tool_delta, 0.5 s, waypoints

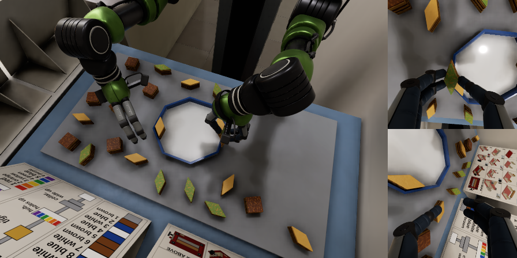R -143 472 221, 38 63 -68, 22 -77 -59, 40, tips 0 -29 146, 12 28 146, -12 28 147. L 85 496 235, 0 100 0, -93 0 36, 19, tips 0 18 145, 12 -20 146, -12 -18 147. Base. Camera 587, 0 90 44, 100 0 0

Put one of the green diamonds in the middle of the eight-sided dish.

R484502510508531426499t500500500i500501500m500500500 L466579502500499548485t500498500i500502499m500503499 B500500500
